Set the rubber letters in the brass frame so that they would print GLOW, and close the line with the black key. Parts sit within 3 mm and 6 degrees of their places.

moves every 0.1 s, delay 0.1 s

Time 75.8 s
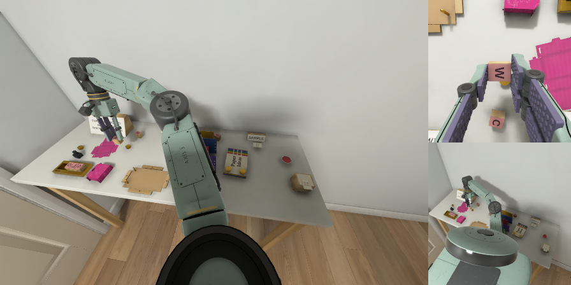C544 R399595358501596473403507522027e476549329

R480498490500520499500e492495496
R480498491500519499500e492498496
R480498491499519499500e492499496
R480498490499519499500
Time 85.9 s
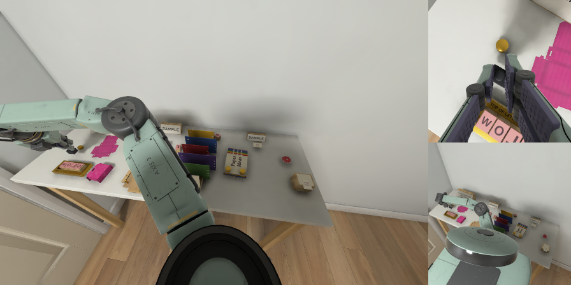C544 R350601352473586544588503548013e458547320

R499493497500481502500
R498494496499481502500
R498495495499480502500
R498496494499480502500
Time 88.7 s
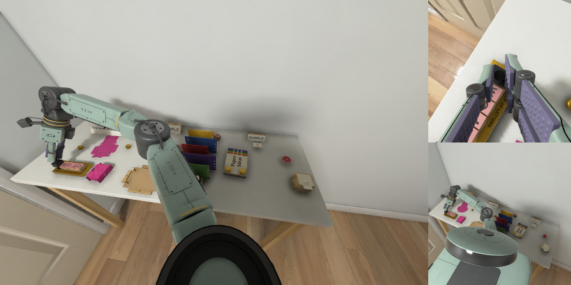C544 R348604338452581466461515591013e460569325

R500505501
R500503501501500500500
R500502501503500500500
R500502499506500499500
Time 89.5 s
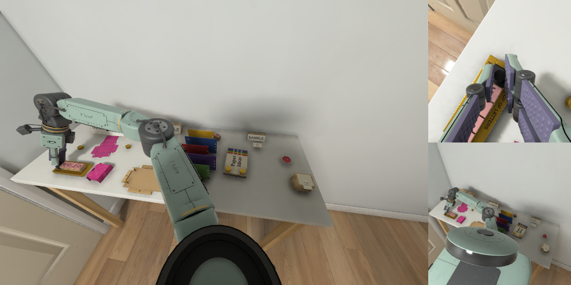C544 R348607337453586478461503592013e463567327

R499502499
hold
hold
R500502500500500500510
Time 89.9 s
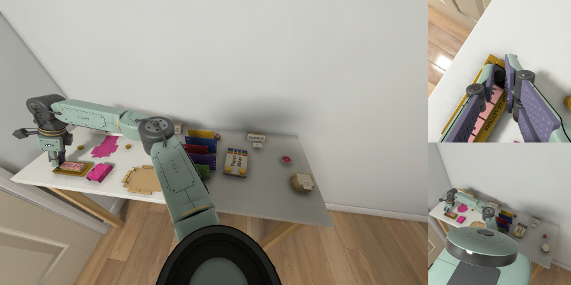C544 R347608337454587481461500592013e462567327

R500502500500500500508
hold
hold
R500494500
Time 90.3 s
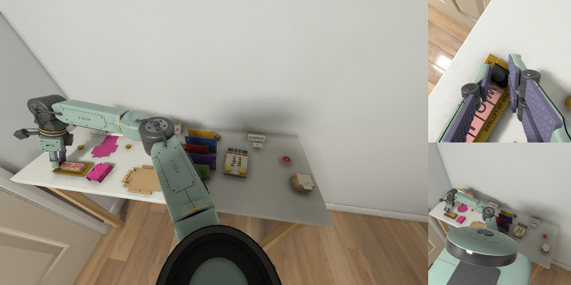C544 R348608337454587481461500592021e463567327

R500484500
R500475500500503502540
R502470499499507504540
R507470500498511506540
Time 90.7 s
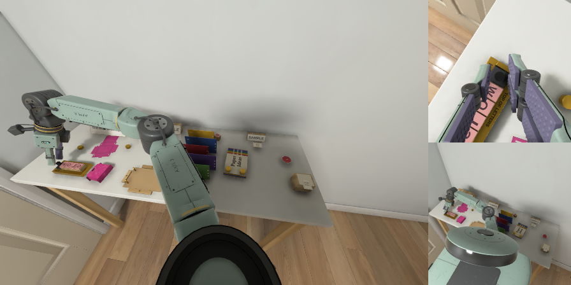C544 R348601337452586482464499593025e465563327

R513470499497513507540
R520471498497514509540
R524472497498515510540
R526475497499515509537
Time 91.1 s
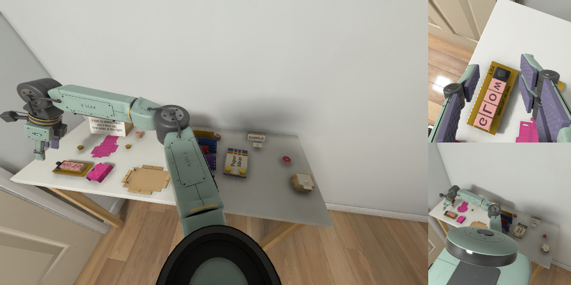C544 R354588336439579490483499599058e482558333

R526479497499514508500
R524483497499512507500
R520487498499507505500
R512492498499503502500
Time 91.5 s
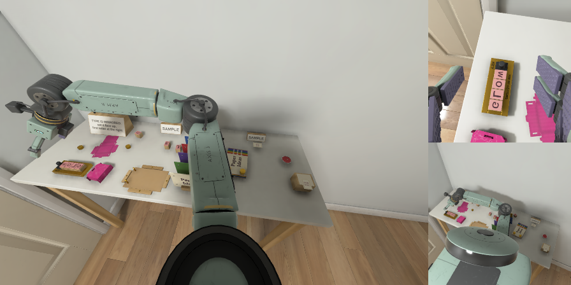C544 R364580335430571502502499600090e497553334

hold
hold
hold
hold
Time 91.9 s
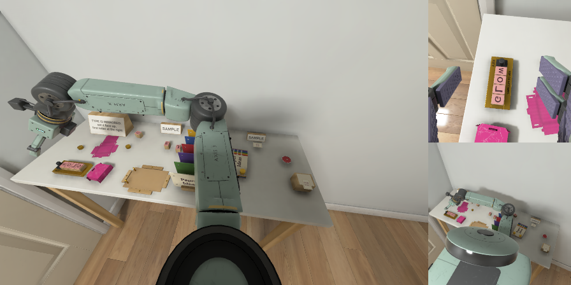C544 R367578334429571503504500600090e499553334

hold
hold
hold
hold
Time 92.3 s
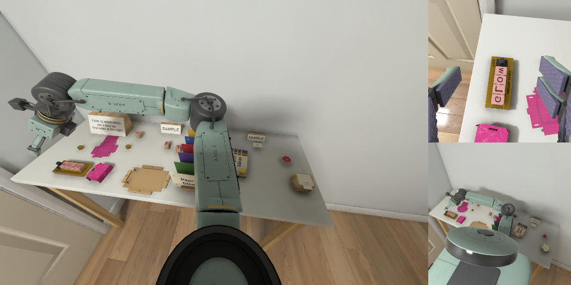C544 R367578334430571503504500600090e499553334

hold
hold
hold
hold
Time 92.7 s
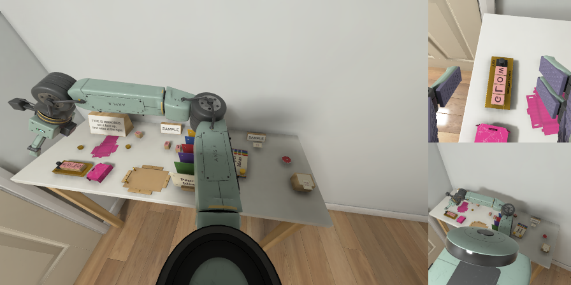C544 R367578334430571503504500600090e499553334

done
